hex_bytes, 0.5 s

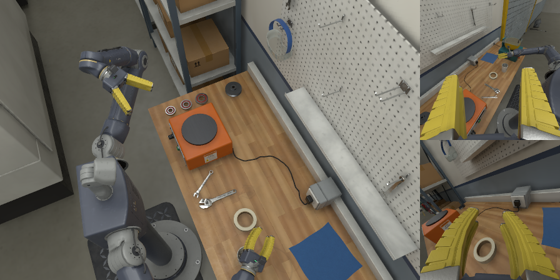R 119 1505 362, 44 10 89, 76 48 -43, 47. L -342 1096 780, 78 37 -51, -52 -8 -85, 110. Camera 1739, -6 88 48, 100 7 0

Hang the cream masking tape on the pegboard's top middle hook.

5BC85E9A063972094C9548008007FF800800800002
